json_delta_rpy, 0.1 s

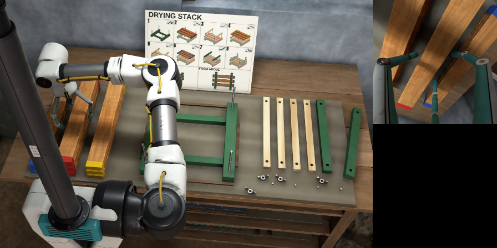R 526 203 76, 0 0 -100, 0 100 0, 102, tips 0 -57 200, 50 29 200, -50 29 200. Base. Camera -366 -312 1302, 59 7 -81, 10 -99 -1

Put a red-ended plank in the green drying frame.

{"arm": {"thumb": {"thumb_x": 0.0, "thumb_y": 1.9, "thumb_z": 0.0}, "index": {"index_x": -1.2, "index_y": -1.1, "index_z": 0.0}, "middle": {"middle_x": 1.2, "middle_y": -0.6, "middle_z": 0.0}}}
